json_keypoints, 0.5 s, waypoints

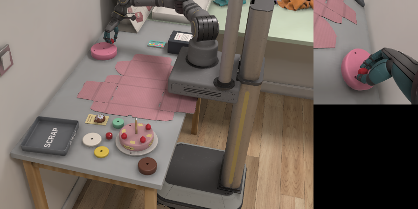R 556 -172 67, 0 1 -100, 56 83 0, 15, tips 12 25 104, 18 52 105, 4 53 105. Base. Camera -126 1564 1120, 19 -76 -62, -97 -25 1
{"arm": {"points": [555.8, -172.7, 187.2, 545.7, -186.6, 67.1, 565.6, -157.4, 67.3], "thumb": [12.5, 24.9, 104.2], "index": [18.0, 52.1, 105.4], "middle": [3.7, 53.5, 105.3]}, "base": [0.0, 0.0, 0.000]}

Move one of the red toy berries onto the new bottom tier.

{"arm": {"points": [557.4, -175.2, 186.0, 551.8, -183.8, 66.0, 563.5, -166.7, 66.0], "thumb": [13.3, 32.9, 102.2], "index": [17.2, 46.6, 103.6], "middle": [3.5, 51.1, 104.5]}}
